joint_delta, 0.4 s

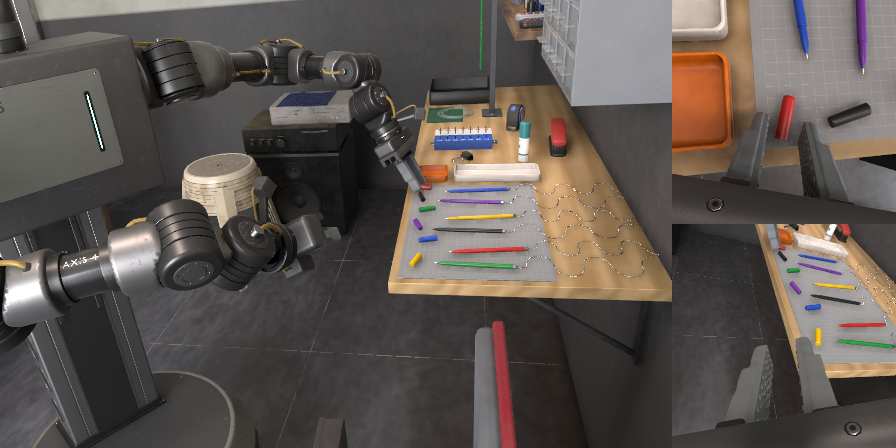R joints 69 -6 -71 67 -48 17 -163, 481 259 113, -27 89 -37, 75 43 50, 21. L joints 111 118 -112 111 -59 -17 -81, 298 686 15, 47 18 -86, 35 -93 0, 26. Torso joints 568. Camera 1111 -234 531, -69 57 -44, 67 74 -9

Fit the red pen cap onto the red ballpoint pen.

L499499502500498501501474
